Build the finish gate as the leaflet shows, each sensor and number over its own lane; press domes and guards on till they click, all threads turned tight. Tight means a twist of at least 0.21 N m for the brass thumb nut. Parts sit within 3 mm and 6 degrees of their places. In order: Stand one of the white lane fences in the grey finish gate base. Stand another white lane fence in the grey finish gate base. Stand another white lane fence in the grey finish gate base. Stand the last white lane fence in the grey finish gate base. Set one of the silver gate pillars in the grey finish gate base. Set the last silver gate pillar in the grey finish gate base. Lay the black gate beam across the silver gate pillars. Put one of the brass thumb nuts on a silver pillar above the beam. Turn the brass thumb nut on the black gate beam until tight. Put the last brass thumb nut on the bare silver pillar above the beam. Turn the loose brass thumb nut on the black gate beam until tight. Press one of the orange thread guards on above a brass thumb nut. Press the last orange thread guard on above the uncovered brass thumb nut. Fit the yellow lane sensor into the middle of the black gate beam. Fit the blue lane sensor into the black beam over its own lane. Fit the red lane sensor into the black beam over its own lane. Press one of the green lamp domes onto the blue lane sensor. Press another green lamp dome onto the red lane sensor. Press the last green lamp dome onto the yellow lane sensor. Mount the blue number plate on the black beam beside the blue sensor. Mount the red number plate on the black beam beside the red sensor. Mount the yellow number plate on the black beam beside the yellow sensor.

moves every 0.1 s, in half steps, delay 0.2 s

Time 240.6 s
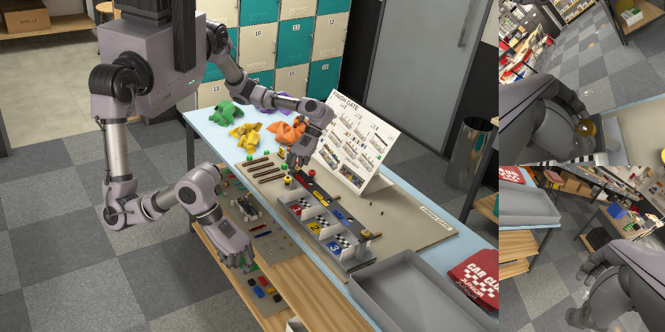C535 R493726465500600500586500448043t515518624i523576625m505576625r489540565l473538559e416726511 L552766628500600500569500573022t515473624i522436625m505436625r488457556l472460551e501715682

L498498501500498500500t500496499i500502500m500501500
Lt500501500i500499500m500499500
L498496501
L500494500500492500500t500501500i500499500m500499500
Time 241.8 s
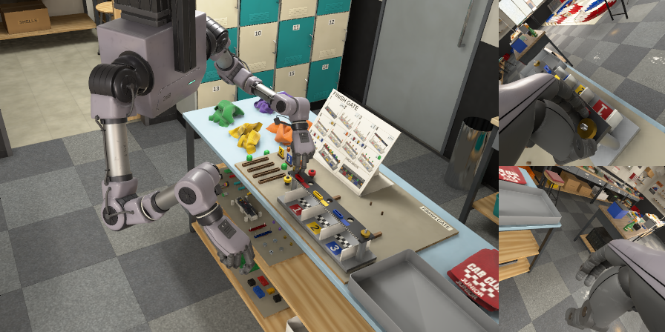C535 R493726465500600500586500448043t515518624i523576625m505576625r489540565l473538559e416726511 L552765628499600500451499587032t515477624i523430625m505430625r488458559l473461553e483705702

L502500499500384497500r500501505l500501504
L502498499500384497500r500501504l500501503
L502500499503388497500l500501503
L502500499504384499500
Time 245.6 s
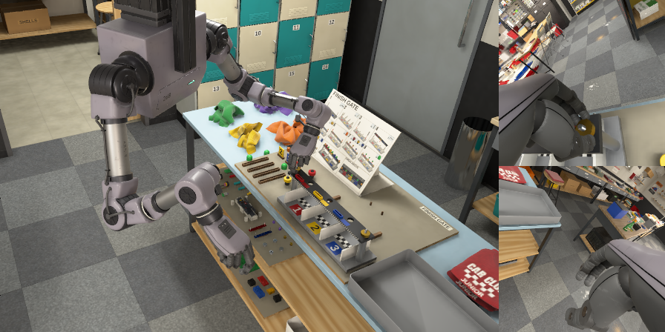C535 R493726465500600500586500448043t515518624i523576625m505576625r489540565l473538559e416726511 L552766629500600499568500573022t515472624i522436625m505435625r488457556l472460551e501714683

Lt501484496m500506498
Lt501488497i500505499m500505498
Lt500496499i500502499m500502499
Lt500501500i500499500m500499500
L499494498
L500492500500492500500t500501500i500499500m500499500
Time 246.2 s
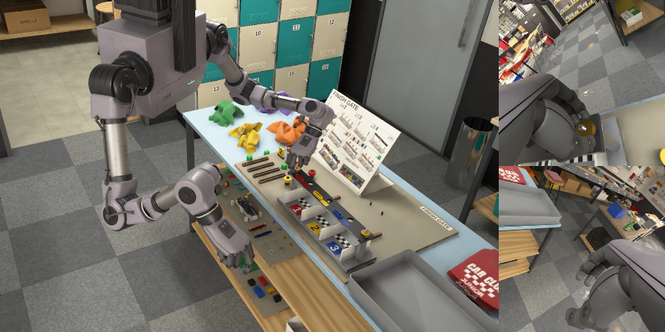C535 R493726465500600500586500448043t515518624i523576625m505576625r489540565l473538559e416726511 L552766628500600500568500573025t515474624i522435625m505434625r488457556l472460551e501715682

L500494500502454499500i500499500m500499500
L500498500502412499500t500502500i500497500m500497500
L497500503500392500500m500497500
L498500501499386498500i500497500r500501502l500501502
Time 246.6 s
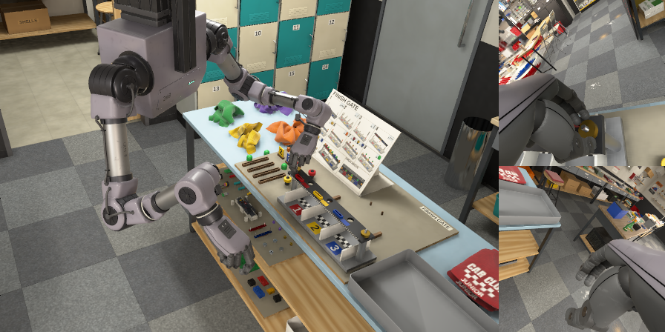C535 R493726465500600500586500448043t515518624i523576625m505576625r489540565l473538559e416726511 L552765628500600502531499595028t515475624i522433625m505432625r488457556l472460551e498709692

L500500497499386498500
L499500496497386497500m500499500r500501505l500501504
L499500496497388497500i500499500r500501505l500501505
L497500497499386496500r500501505l500501505
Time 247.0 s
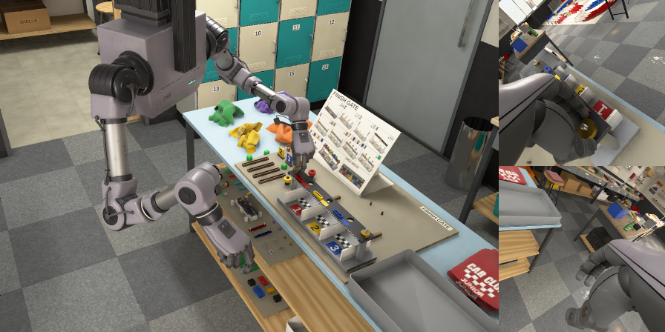C535 R493726465500600500586500448043t515518624i523576625m505576625r489540565l473538559e416726511 L552765628499600501461498592031t515477624i522431625m505431625r488458559l473461553e483705702

L502500499500388497500r500501505l500501504
L502500499502384499500
L503500500503386497500
L500502500504386499500l500500501
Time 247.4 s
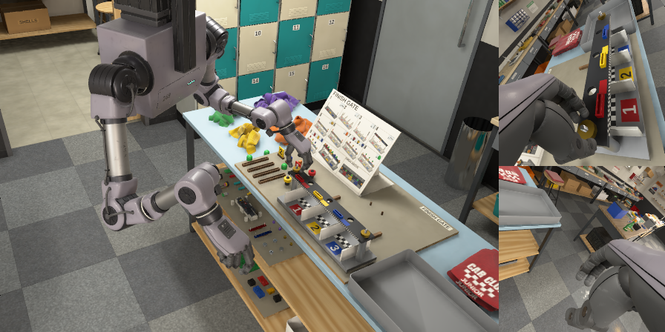C535 R493726465500600500586500448043t515518624i523576625m505576625r489540565l473538559e416726511 L552765628499600499405499532032t515477624i523430625m505430625r489460565l473462559e460723678

L500502500503384500500
L502500499503386500500
L502500499503384500500
L500500500503394500500
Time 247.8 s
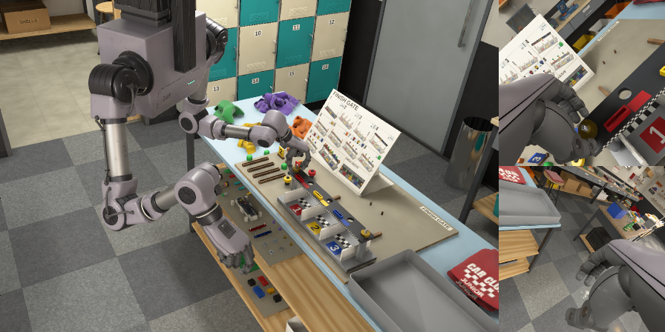C535 R493726465500600500586500448043t515518624i523576625m505576625r489540565l473538559e416726511 L552765628500600499413499450032t515477624i523430625m505430625r489460566l473462559e456731646

L500504500503432500500
L500508500504474502500
hold
hold
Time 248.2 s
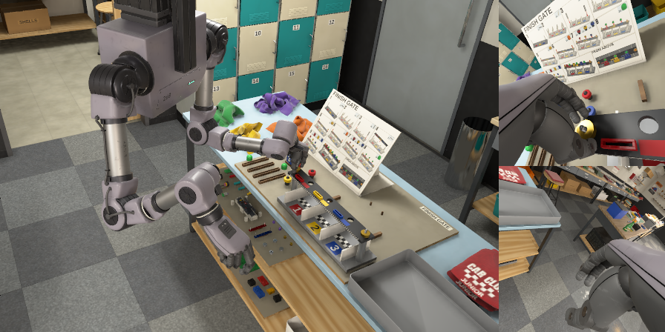C535 R493726465500600500586500448043t515518624i523576625m505576625r489540565l473538559e416726511 L552766628500600500448500415032t515477624i523430625m505430625r489460566l473462559e464732635

hold
L500500500500502500500t500496500i500502500m500503500
Lt500495500i500504500m500504500
L500500500500502500500t500495500m500504500
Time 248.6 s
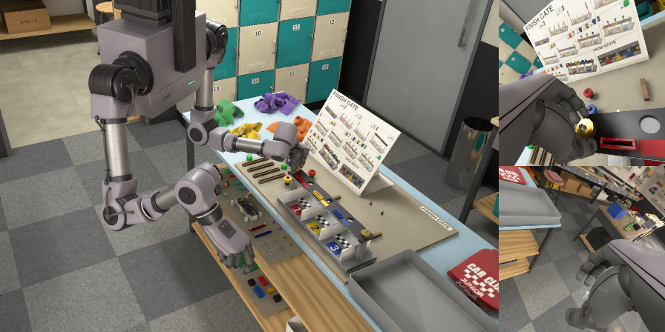C535 R493726465500600500586500448043t515518624i523576625m505576625r489540565l473538559e416726511 L552766628500600500447500415029t515475624i522431625m505432625r489460566l473462559e464732635

L500500500500510500500t501500500i500504500m500503500
L500500500500546500500t502485496i500505499m500506498r500500499l500500499
L498500501500586500500t503470488i499512496m500513494r500500497l500500497
L497500500500606500500t503464485i499515495m500515493
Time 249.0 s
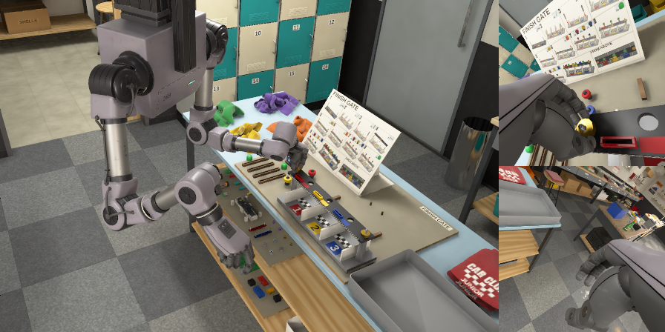C535 R493726465500600500586500448043t515518624i523576625m505576625r489540565l473538559e416726511 L553766628499600500436500423023t516473624i522435625m505435625r489460565l473462559e461732637

L498500501499612498500t502470487i499513495m500514494r500500497l500500498
L500498503499614498500t502471488r500500497l500500498
L500498503499614498500t501474490i499511496m500513495l500500498
L500498503499614498500t501478493i499509498m500511496r500500497l500500498
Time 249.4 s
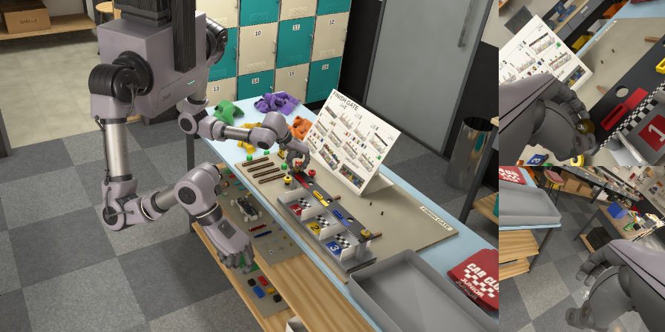C535 R493726465500600500586500448043t515518624i523576625m505576625r489540565l473538559e416726511 L552766628500600501400500503020t516470624i522436624m505435624r489459561l473462556e454729659

L500498503498616501500t500480493i499508498m500510496l500499498
L501498502498614501500t500482494i500507498m500509497r500499497l500499498
L501500502498614501500t500485496i500506499m500507498l500499498
L501500502498612501500t499486496i500505499r500499498l500499498
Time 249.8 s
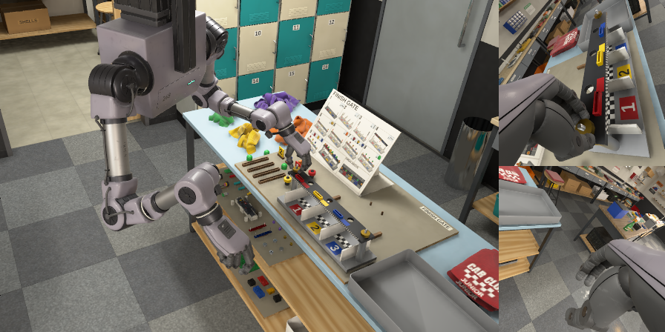C535 R493726465500600500586500448043t515518624i523576625m505576625r489540565l473538559e416726511 L552766628500600502429499570020t515471624i522436625m505435625r488459558l473461553e469715693

L503498503497612503500t500487497i500504499r500499499
L503500503497612503500m500506498r500499499l500499499
L501498502498614501500t500488497i500503499r500499499
L502498499498614501500t499489497m500506498
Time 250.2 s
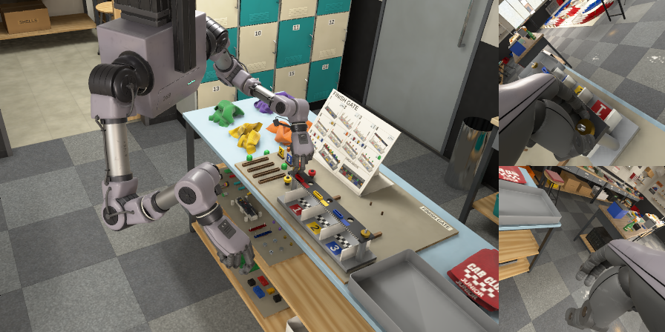C535 R493726465500600500586500448043t515518624i523576625m505576625r489540565l473538559e416726511 L552766628501600501503499600021t515471624i522435625m505434625r488458556l472460551e491705700

L502498499500608503500
L502498499500568503500t499489497
L500498497500526503500
hold
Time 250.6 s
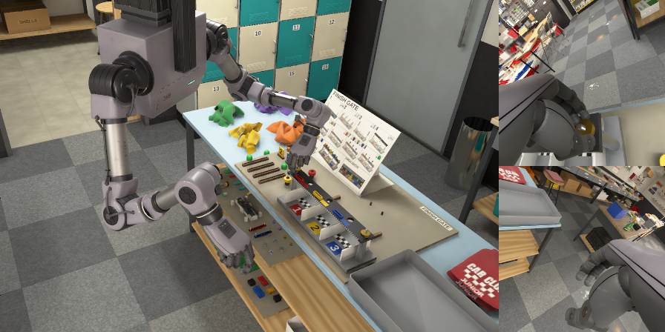C535 R493726465500600500586500448043t515518624i523576625m505576625r489540565l473538559e416726511 L552766629501600500567500574022t515472624i522435625m505435625r488457556l472460551e501714684

hold
Lt500491497i500502499m500504498
Lt500497500i500501500m500501500
L500494497t500501500i500499500m500499500
L500490497500492500500
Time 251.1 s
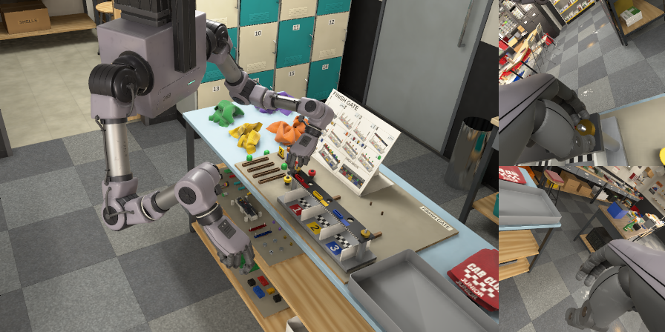C535 R493726465500600500586500448043t515518624i523576625m505576625r489540565l473538559e416726511 L552766629500600500568500573022t515472624i522436625m505435625r488457556l472460551e501715683

L502492499500454500500i500498500m500499500
L500498500500412500500t500500499m500498500
L498502501500392500500t500502500i500497500m500496500
L499502498500388500500t500504500i500497500r500500501l500500501
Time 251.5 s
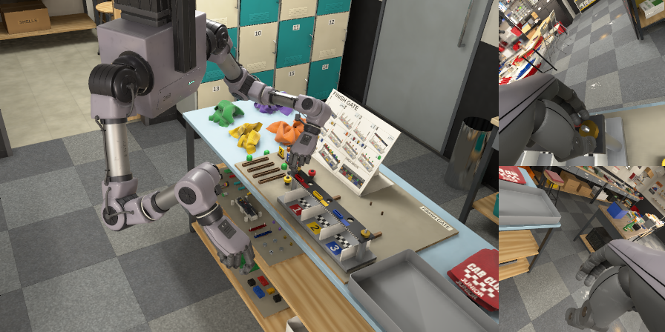C535 R493726465500600500586500448043t515518624i523576625m505576625r489540565l473538559e416726511 L552765628500600501540499592025t515473624i522434625m505433625r488457556l472460551e498709693

L499500498499388498500r500501503l500501503
L499498498497388497500r500502506l500502505
L497500497497386497500i500499500r500503507l500502505
L500500497500386497500r500501506l500501504
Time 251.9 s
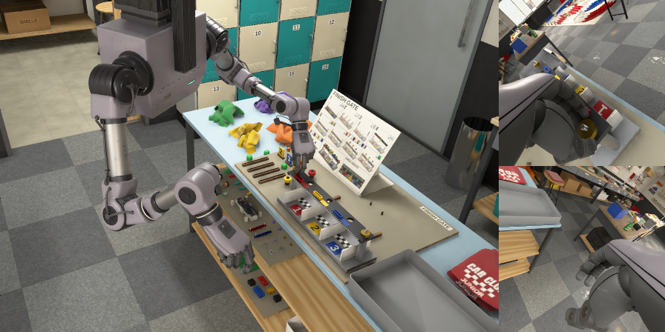C535 R493726465500600500586500448043t515518624i523576625m505576625r489540565l473538559e416726511 L552765628499600500451499587032t515477624i522431625m505430625r488459560l473462555e483705702

L502500499500386497500r500500504l500500503
L502500499500384497500l500500502
L500500500502386499500
L502500499503386500500r500500501
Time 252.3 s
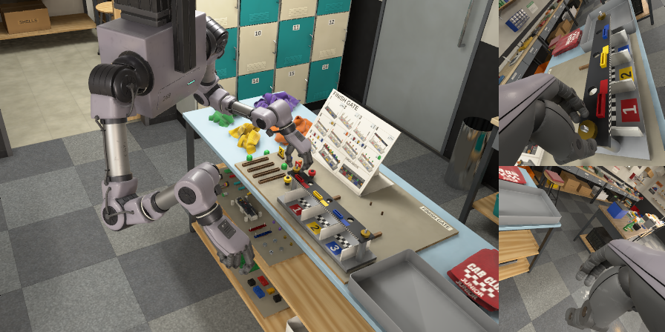C535 R493726465500600500586500448043t515518624i523576625m505576625r489540565l473538559e416726511 L552765628500600499405500532032t515477624i523430625m505430625r489460565l473462559e460723679

L502502499504386499500
L500502500503386500500
L499500498503388500500
L503500500504394502500
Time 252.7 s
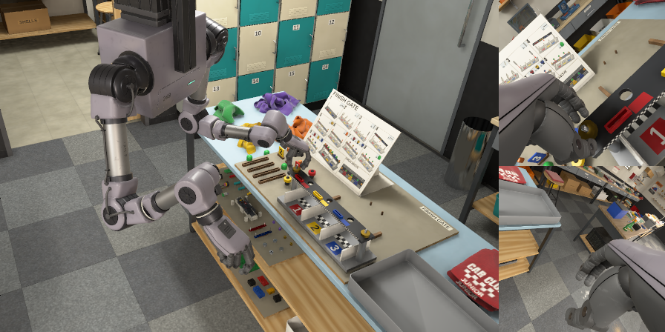C535 R493726465500600500586500448043t515518624i523576625m505576625r489540565l473538559e416726511 L552765628500600498413499451032t515477624i523430625m505430625r489460566l473462559e456731646

L502504499504432502500
L500508500
hold
hold
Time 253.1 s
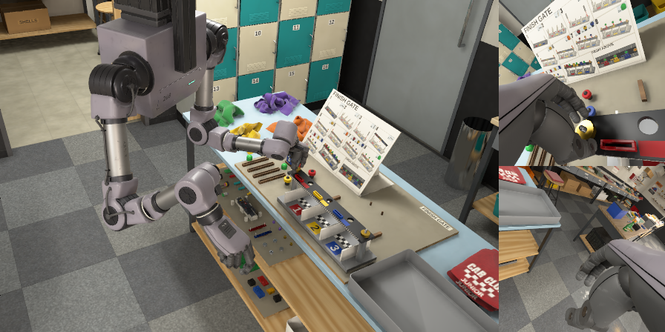C535 R493726465500600500586500448043t515518624i523576625m505576625r489540565l473538559e416726511 L552766628500600500448500415032t515477624i523430625m505430625r489459566l473462559e464732635

L500500500500500500500
hold
Lt500498500m500501500
Lt500495500i500503500m500505500
L501500502
L501500502500502500500t500496500m500504500
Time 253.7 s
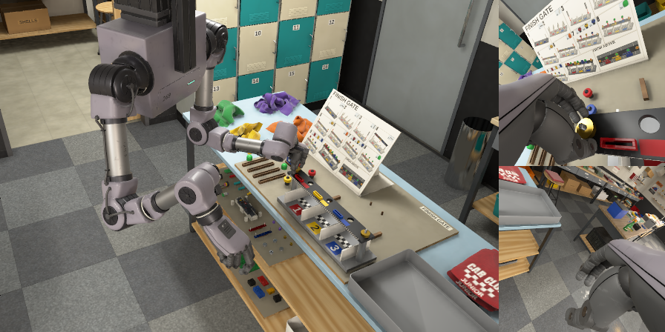C535 R493726465500600500586500448043t515518624i523576625m505576625r489540565l473538559e416726511 L552766628500600500448500415029t515475624i522431625m505431625r489459566l473462559e464732635

L500500500500510500500t500501500i500503501m500499500
L500502500500546500500t501492498i500502500m500504499
L500502500500586500500t502476492i499510497m500512495r500500497l500500498
L497500500500606500500t504465486i499515495m500517493
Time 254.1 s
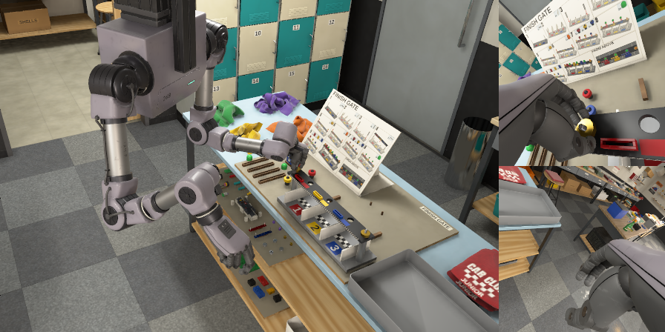C535 R493726465500600500586500448043t515518624i523576625m505576625r489540565l473538559e416726511 L553766628500600500441500419026t515474624i522434625m505433625r489459566l473462559e461732637

L498498501499610498500t503467486i499514495m500516493r500500497l500500497
L500498503499612498500t502469487r500500497
L500498503499612498500t501473489i499512496m500515494l500500498
L500498503499616498500t500477492i499509497m500512495r500500497l500500498
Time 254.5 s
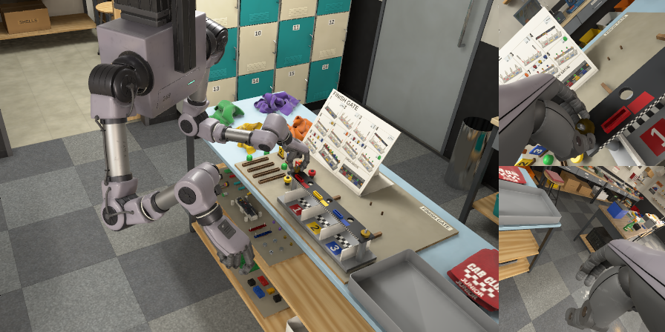C535 R493726465500600500586500448043t515518624i523576625m505576625r489540565l473538559e416726511 L552767628499600501400499492020t516470624i522436625m505435625r489459562l473462556e454729659

L501498502497614500500t500481494i500507498m500510496r500499497l500500498
L501498502498614501500t500484495i500505499m500509497l500499498
L501498502498612501500t500486496i500504499m500508498r500499497l500499498
L501498502498614501500t499488497i500503499m500507498l500499498
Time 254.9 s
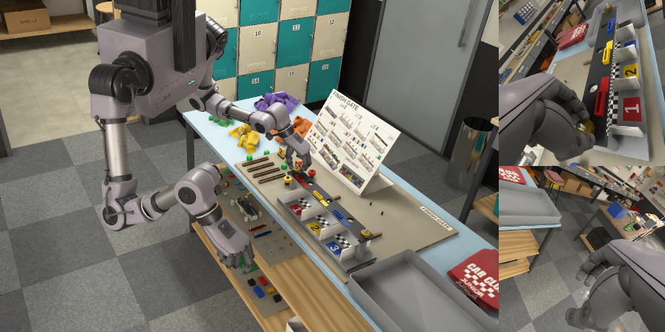C535 R493726465500600500586500448043t515518624i523576625m505576625r489540565l473538559e416726511 L552767628500600501428499570021t516471624i522436625m505435625r488459559l473462554e469715692

L501498502498612501500t499489497r500499498l500499498
L494500500497614503500t495488497m500505498
L498498501497614503500t499488497i500506499l500499499
L498498501500616503500t501487496m500508497
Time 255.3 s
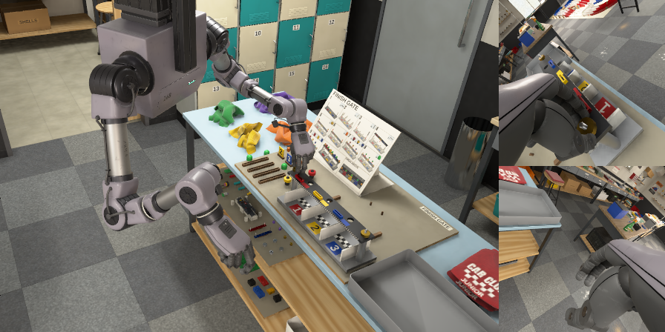C535 R493726465500600500586500448043t515518624i523576625m505576625r489540565l473538559e416726511 L552767628501600502492498600022t515471624i522434625m505435625r488458556l472461551e491705700

L499498498500608503500
L499498498500566503500
L500498500501526502500
hold
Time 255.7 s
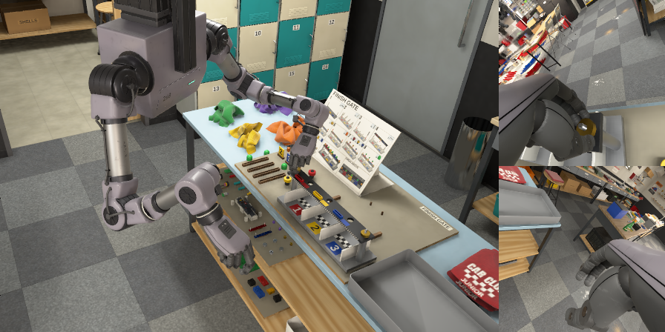C535 R493726465500600500586500448043t515518624i523576625m505576625r489540565l473538559e416726511 L552766628501600499565500576022t514472624i522435625m505436625r488457556l472460551e501715683

hold
L498498501501498502500t501489497i500503499m500505498
Lt500496499i500501499m500502499
L498494501500498500500t500501500i500499500m500499500
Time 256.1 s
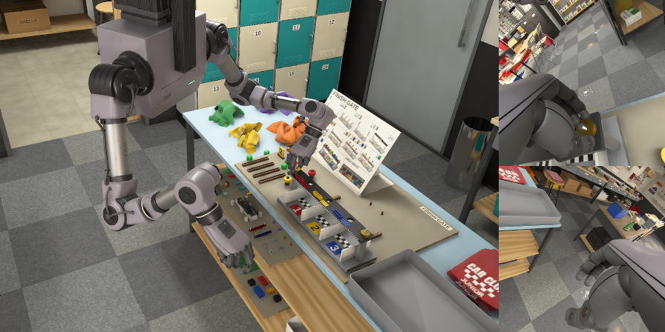C535 R493726465500600500586500448043t515518624i523576625m505576625r489540565l473538559e416726511 L552766628500600500569500573022t514472624i522435625m505435625r488457556l472460551e501715682

L498490501500492500500
L500492500500454500500i500499500m500499500
L500496500500412500500t500501500i500498500
L498500501500392500500t500503500i500496500m500496500r500500501l500500501
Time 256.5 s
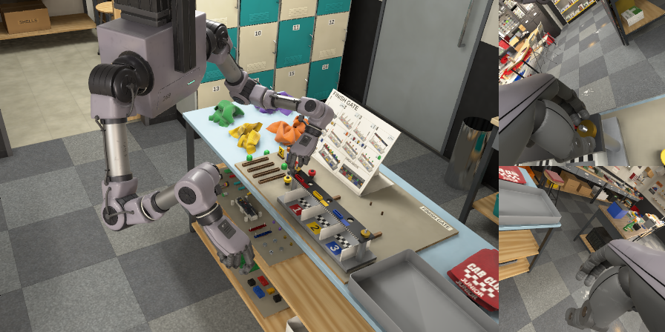C535 R493726465500600500586500448043t515518624i523576625m505576625r489540565l473538559e416726511 L552765628500600500563500578025t514474624i522434625m505434625r488457556l472460551e500712687

L499500498499388498500m500496500r500501504l500501503
L499500496499386498500r500502504l500502504
L499500496499386498500t501501500r500501505l500502505
L499500496497388497500r500501505l500501504
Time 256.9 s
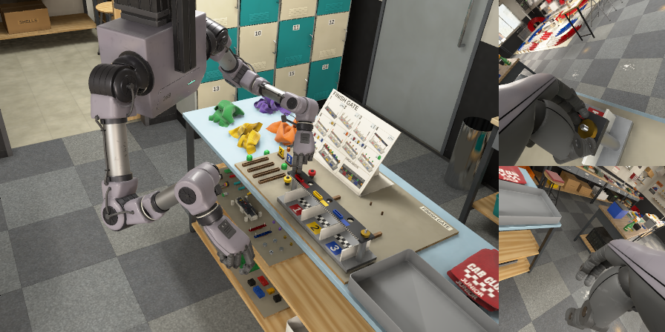C535 R493726465500600500586500448043t515518624i523576625m505576625r489540565l473538559e416726511 L552765628499600502490498599031t514476624i523430625m505430625r488458558l472461553e488703703

L500500497499386496500r500501505l500501504
L502500499500388497500
L502500499500388497500r500500502
L500500500502386499500
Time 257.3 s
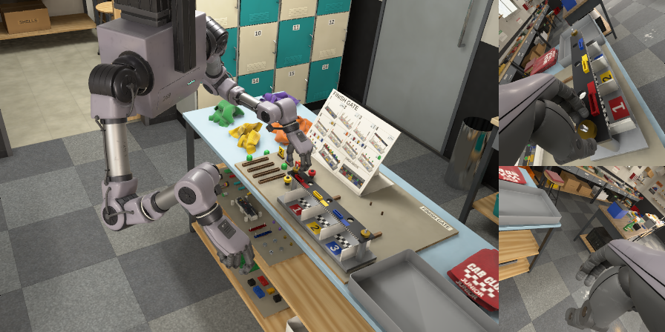C535 R493726465500600500586500448043t515518624i523576625m505576625r489540565l473538559e416726511 L552765628499600500420499559032t515477624i523430625m505430625r489460565l473463558e464719687

L500500500503384500500
L502500499503384500500
L502500499504386499500
L502500499504384499500
